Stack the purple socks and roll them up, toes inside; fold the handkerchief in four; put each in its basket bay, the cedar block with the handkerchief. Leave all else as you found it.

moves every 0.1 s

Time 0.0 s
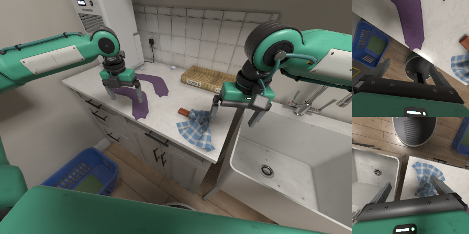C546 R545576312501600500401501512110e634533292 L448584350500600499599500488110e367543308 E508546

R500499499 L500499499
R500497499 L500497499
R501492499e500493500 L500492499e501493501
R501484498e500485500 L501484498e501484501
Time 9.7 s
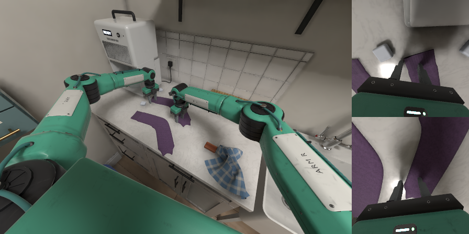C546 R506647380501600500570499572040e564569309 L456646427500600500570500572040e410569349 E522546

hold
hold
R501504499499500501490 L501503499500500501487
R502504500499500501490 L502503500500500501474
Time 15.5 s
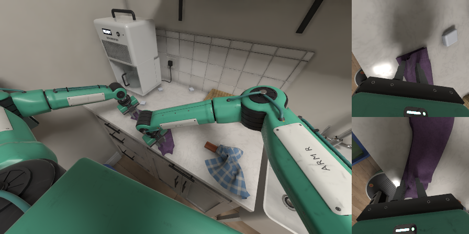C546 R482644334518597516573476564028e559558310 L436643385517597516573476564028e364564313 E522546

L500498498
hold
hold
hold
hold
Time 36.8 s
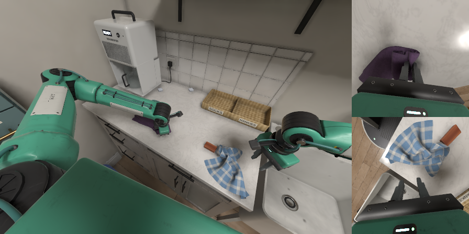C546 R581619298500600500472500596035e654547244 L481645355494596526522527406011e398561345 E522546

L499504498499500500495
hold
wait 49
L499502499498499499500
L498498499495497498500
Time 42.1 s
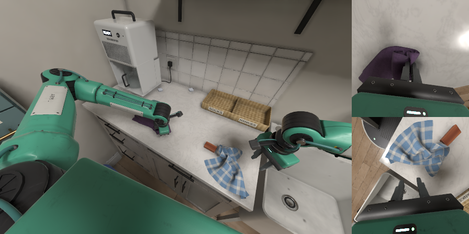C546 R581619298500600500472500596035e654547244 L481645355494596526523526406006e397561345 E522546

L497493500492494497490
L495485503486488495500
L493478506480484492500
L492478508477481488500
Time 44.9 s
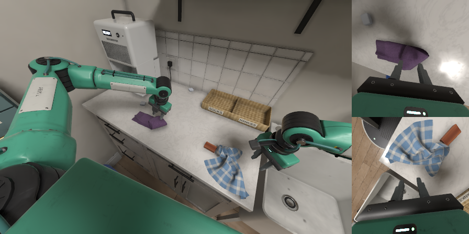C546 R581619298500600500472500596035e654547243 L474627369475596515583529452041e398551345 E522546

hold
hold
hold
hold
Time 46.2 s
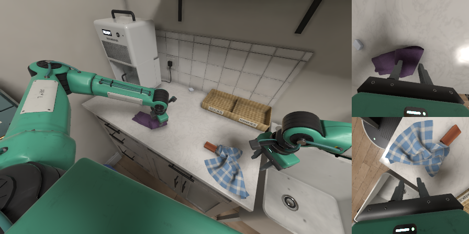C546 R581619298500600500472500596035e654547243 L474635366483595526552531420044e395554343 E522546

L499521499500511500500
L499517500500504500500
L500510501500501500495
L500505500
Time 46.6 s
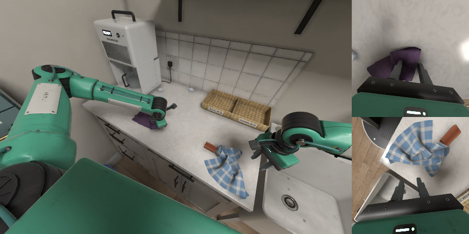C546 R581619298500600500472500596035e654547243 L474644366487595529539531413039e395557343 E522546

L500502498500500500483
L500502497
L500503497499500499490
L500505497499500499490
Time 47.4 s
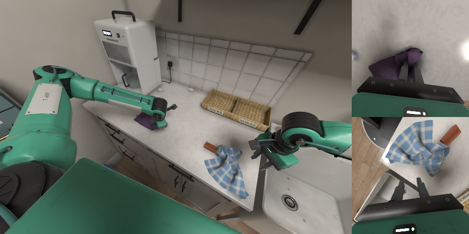C546 R581620298500600500472500596035e654547244 L474645366488595530538532414013e395558344 E522546

L499505497498500500494
L499505498
L499505499498499499500
L498500499495497498500
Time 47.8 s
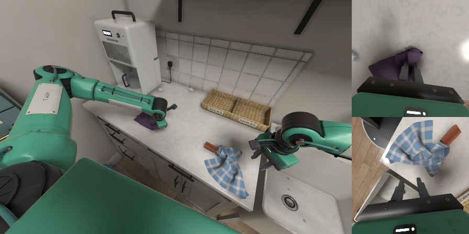C546 R581620298500600500472500596035e654547244 L474645366487595529539532414012e395558344 E522546

L496495499491494495500
L493487500486489491500
L490479502481484488500
L489477504479481484500
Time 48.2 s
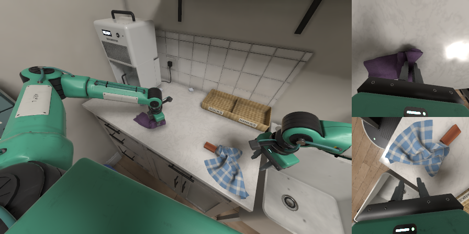C546 R581619298500600500472500596035e654547243 L472641366494599513551514415011e388557339 E522546

L488480505478480482500
L485485507479480480500
L483489509480480479500e477507479
L481496510482480478500e478508480
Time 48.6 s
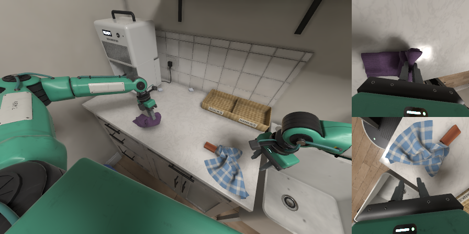C546 R581619298500600500472500596035e654547243 L465633370527594480573467440011e376559329 E522546

L480501511484481478500
L478507512487483479500
L479510512490486482500
L484509508493490487500
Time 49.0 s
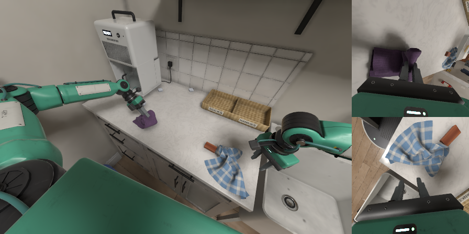C546 R581619298500600500472500596035e655547243 L456636376559576474569435468010e369564321 E522546

L490505505496493492506
L496502501
L498499500500499500516
L496495500501500502500
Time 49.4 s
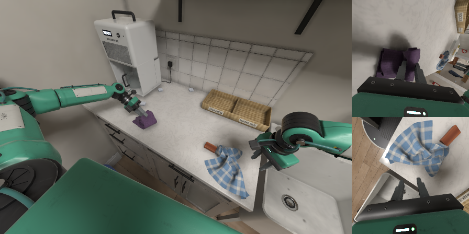C546 R581619298500600500472500596035e654547243 L453637377566571475566430475027e367566319 E522546

L492490502501500504503
L490484502503500509500
L491481502506500516504
L498481500509500523500
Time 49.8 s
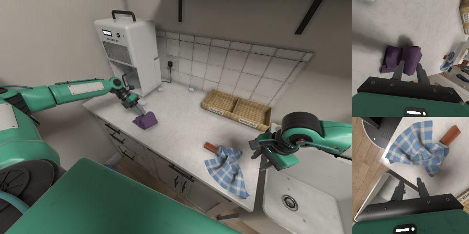C546 R581619298500600500472500596035e655547243 L449632379555581479575441472034e366563318 E522546

L505483497511500529504
L513487494513500533500e520484522
L518491493513500535503e530481532
L520495492513500534500e540482538
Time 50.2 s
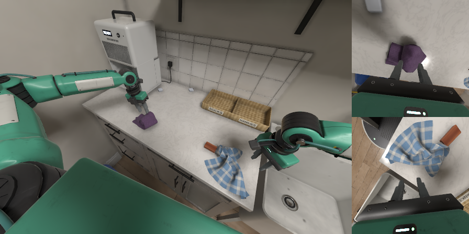C546 R581619298500600500472500596035e654547244 L454627377512599495593487465041e373556326 E522546

L521497492512500531500
L516498493509500523500
L510498494506500515500
L504499496503500507500
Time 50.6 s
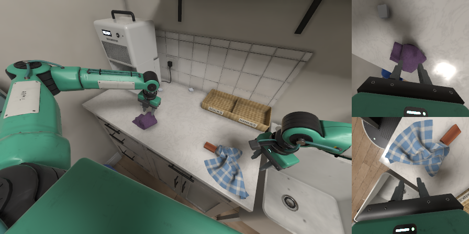C546 R581619298500600500472500596035e654547243 L460626375476597509590526465041e388551338 E522546

hold
hold
hold
hold
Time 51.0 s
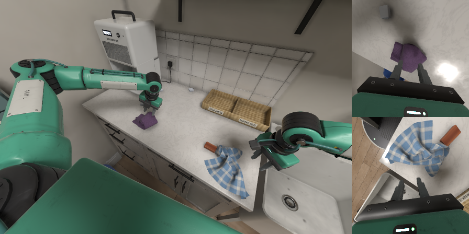C546 R581619298500600500472500596035e654547243 L460626375474596510590528466041e389551339 E522546

L500503496500504501500
L500508493501510501500
L500514489502519502500
L500519485502526503500
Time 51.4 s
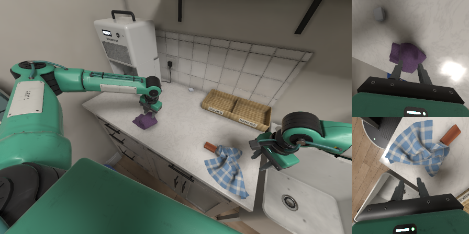C546 R581619298500600500472500596035e654547243 L460629372474595515583530452041e388552338 E522546

L500523485502527503500e496506498
L500524487502523503497e497507499
L499523492502515502500e501507501
L499521497501508501500
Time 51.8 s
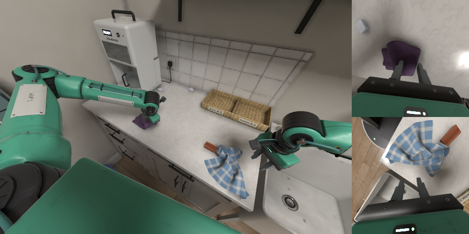C546 R581619298500600500472500596035e654547243 L460640367478594526561534429038e387555338 E522546

L499516499
L499510500500501500497
hold
L500502499500499499490
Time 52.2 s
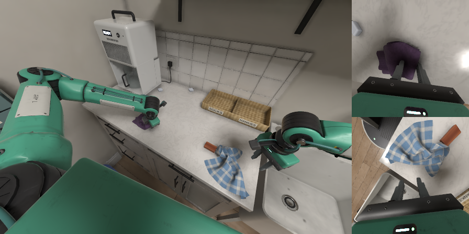C546 R581619298500600500472500596035e654547244 L460644368478594527559535427035e388557339 E522546

L500503499500499499490
L500502498500500500490
L500503498500500500490
L500504497499500500490
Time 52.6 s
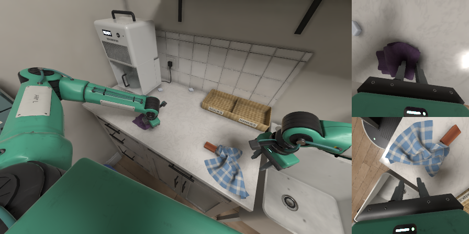C546 R581619298500600500472500596035e654547244 L460645367478594528559535427025e388557339 E522546

hold
L500504499500500500490
L499504499500500499491
L499504498499500499494
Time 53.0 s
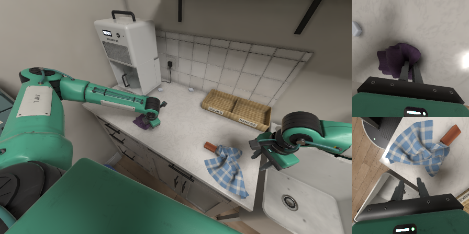C546 R581619298500600500472500596035e654547244 L461645368478593528559536427010e388557339 E522546

L499505498498499500495
L499505499498499500495
hold
L498504499
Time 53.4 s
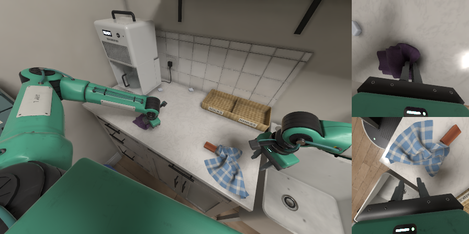C546 R581619298500600500472500596035e654547244 L461645368478594528559535427008e388557339 E522546

L497500499497498497500
L495495500493496494500
L492487501488492489500
L490480502484489484500
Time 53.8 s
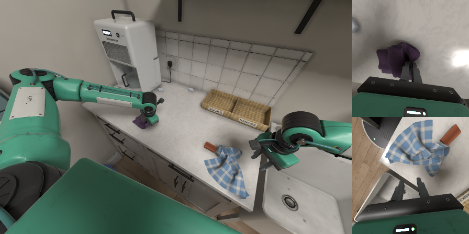C546 R581619298500600500472500596035e654547243 L459642368485597517566523428007e383557335 E522546

L487477504483487480500
L485479506482486478500
L483482508482485477500
L482486509483485476500e479502476
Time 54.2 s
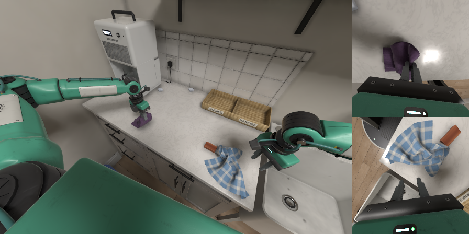C546 R581619298500600500472500596035e654547243 L453633371516598491580482443007e371558323 E522546

L480492510485486476500
L478498511487487476500
L475504511488487477500
L474508511490488478500
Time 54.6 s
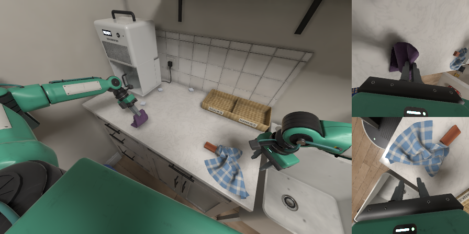C546 R581619298500600500472500596035e654547243 L443633376552583478576444468007e363561314 E522546

L475511511493490481500
L479512511495492485500
L485510508497494490500
L491506504498496494500
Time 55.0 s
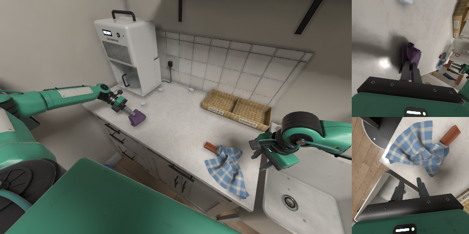C546 R581619298500600500472500596035e655547243 L435637380571567480564426481007e362564312 E522546

L496502501
hold
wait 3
L501499498
hold
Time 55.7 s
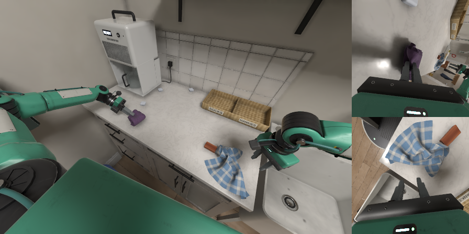C546 R581619298500600500472500596035e655547243 L433639381574565481562424483007e362565312 E522546

hold
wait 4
L499497499500500500519
L496494500500500501500
L493490501501500505511
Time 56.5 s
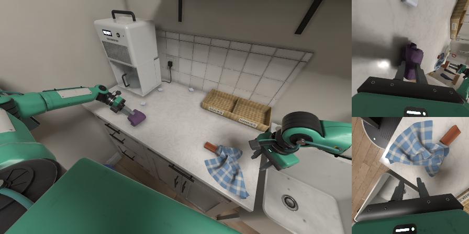C546 R581619298500600500472500596035e655547243 L432638381573565481563424483026e362564312 E522546

L489485502503500509500
L491483501504500514503
L496483499505500521500
L502485498507500527504
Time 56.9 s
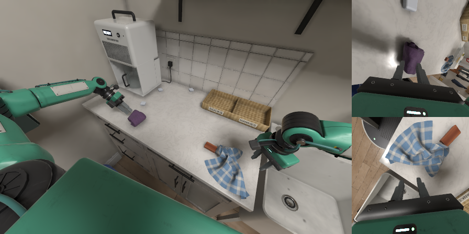C546 R581619298500600500472500596035e655547243 L428632382558580484577440480032e360562309 E522546

L506487497508500530500
L509489497509500531503e510491514
L510492498508500530500e515490520
L509495498507499524500e515490520
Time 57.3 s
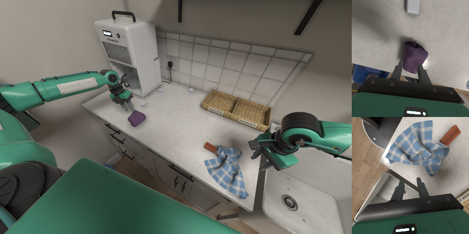C546 R581620298500600500472500596035e654547244 L431628381522597494594478475039e363559314 E522546

L506498498505499516500e512495516
L503498498503500509500
L501499498501500504500
hold
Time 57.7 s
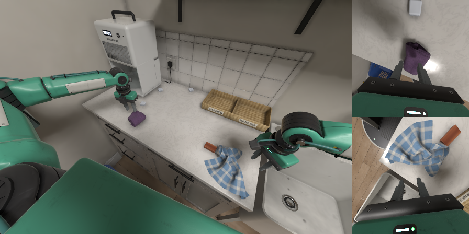C546 R581620298500600500472500596035e654547243 L433627381500600501597500475039e366557318 E522546

hold
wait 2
L500499498
hold
R501500498500501500500 L504499496
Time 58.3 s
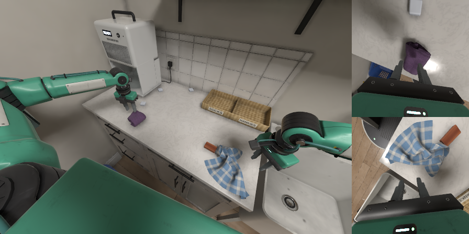C546 R581620298500600500472500596035e654547243 L433627381500600501597500475039e366557318 E522546

R502500498500502500500 L511499491500499500500
R503500497500505500500 L523498484500497500500
R505500497500508500500 L535498476500495500500
R507501496500509500500 L543497471500495500500
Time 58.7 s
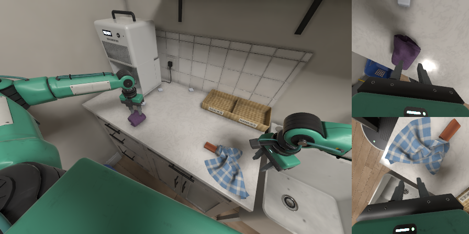C546 R582620297500600500481500598035e655548242 L445627373500600501598500480039e368557320 E522546

R507501496501510500500 L546496468500494500500e519495520
R506501496501510500500 L546497467500494499500e521494521
R506501496500510500500 L546497467500494499500e525495523
R506501496500510500500 L546498468499494499500e528496525
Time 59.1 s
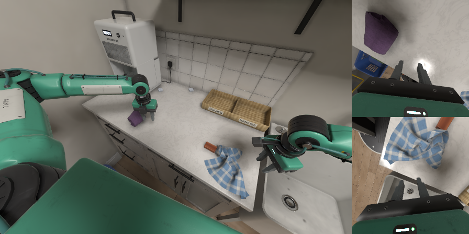C546 R585620296500600500496500600035e656548239 L465626360500600501599500489039e376554329 E522546

R506501497500510500500 L546498468499493499497e532496526
R506501497500510500500 L547498467500493499500e537496527
R507501496500511500500 L547499467500494499500e541497527
R507501496500511500500 L547499467500494499500e543498526
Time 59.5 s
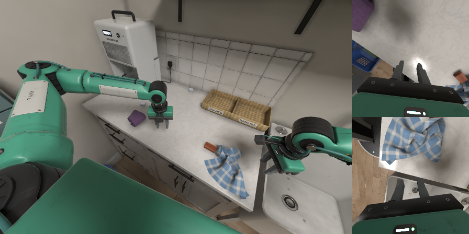C546 R588621295500600500513500599035e657549236 L485626346500600501600500499036e392553341 E522546

R506501496500510500500 L546499468500494499500e546498524
R505500496500510500500e503500493 L546500468500494500500e551499523
R505500496500510500500e502498494 L546500468499493500500e555499521
R506501497500510500500 L545501467499493499500
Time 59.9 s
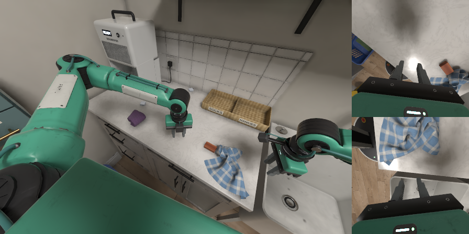C546 R590622293500600500528500596035e657549232 L505626332500600500600500509036e414551351 E522546

R506502497500510500500 L545504467500494499500
R505501496500510500500 L545506468500494499500
R505501496500510500500 L545508468500494499500e558506507
R505500497500510500500 L543510469500494499500e557506503
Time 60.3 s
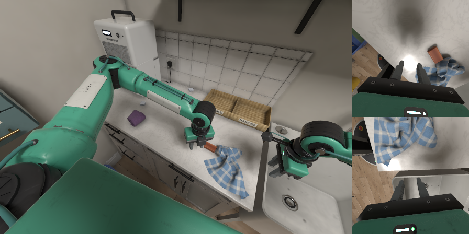C546 R593623292500600500540500592035e658550229 L523628320500600501599499517036e439554356 E522546

R505500497501509500500 L541511470500494499500
R503500497501507500500 L533509475500495499500
R502500498500505500500 L522506483500497499500
R500499499500503500500 L511503491
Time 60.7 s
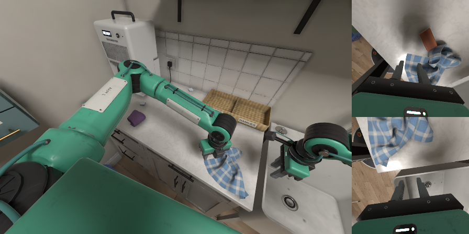C546 R595623292500600500551500586035e658551227 L538633310501600501597499524036e458558355 E522546

hold
hold
hold
hold
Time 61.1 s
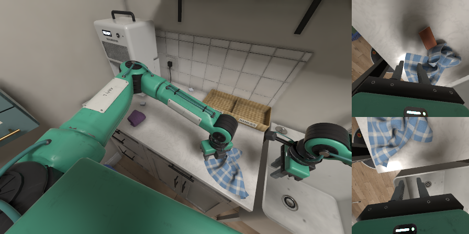C546 R595623292500600500551500586035e659551226 L539633310501600501597499524036e460558355 E522546

hold
hold
R498499500 L497500501
R497499500
hold
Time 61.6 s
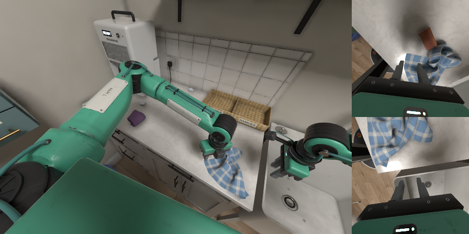C546 R595623292500600500551500586035e658551227 L538633310501600501597499524036e459558355 E522546

L498499499
hold
R499499499
L498503500
L497509500500501500500
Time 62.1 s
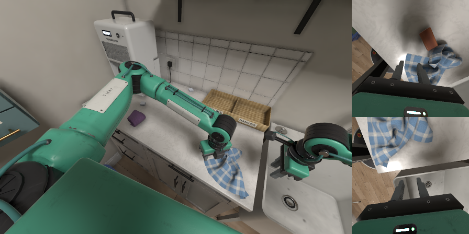C546 R595623292500600500551500586035e659551227 L538634310501600501597499524036e459558355 E522546

L496517500500503500500
L496524500500503500500
L496525499500502500500e500513500
L497521499500502500500e502511499
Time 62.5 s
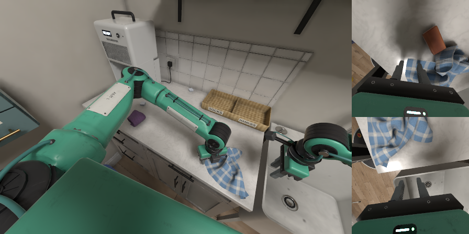C546 R595623292500600500551500586035e659551227 L537645310501600500598499520036e459564355 E522546

L498514500e500507500
L498508500500500500488
L499504500
L500504500500500500490
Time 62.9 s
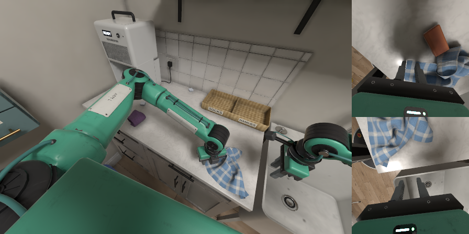C546 R595623292500600501551500586035e659551227 L537647310501600501598498520016e460566355 E522546

L501504500500500500490
L500504500500500501493
L501504500500500501493
L501504500
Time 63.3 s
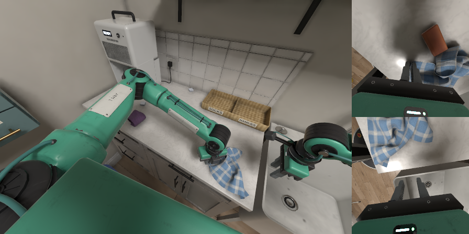C546 R595623292500600500551500586035e659551227 L538647311501600501598499519006e461566355 E522546

L500502500
L500499500
hold
L499499499500500499495
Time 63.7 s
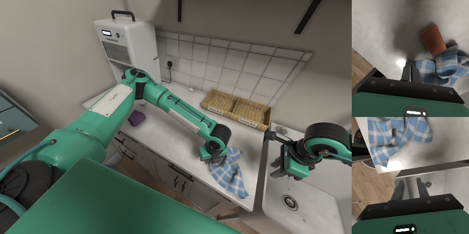C546 R595623292500600500551500586035e658551227 L538646311501600500598499519002e461565355 E522546

hold
L498499499500500500500
hold
hold
L496493502500498500500
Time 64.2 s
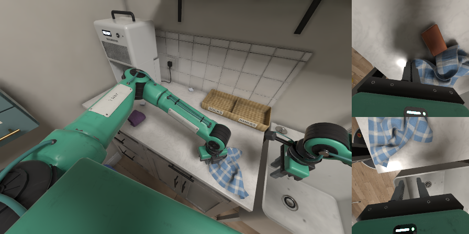C546 R595623292500600500551500586035e659551227 L538646310501600500598499519002e460565355 E522546

L491487505500496500500
L482482512500492501500
L474479518500487501500
L468480523500483500500e459485502
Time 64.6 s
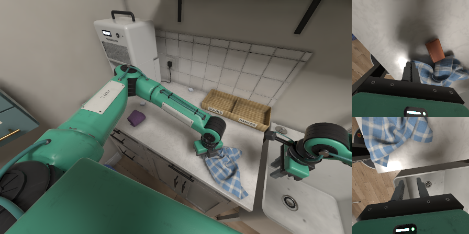C546 R594623292500600500551500586035e658551227 L533641314500600500596500528002e451561356 E522546

L465484525500481500500
L463490526499482501500
L462495528500484501500
L463499528500485500500
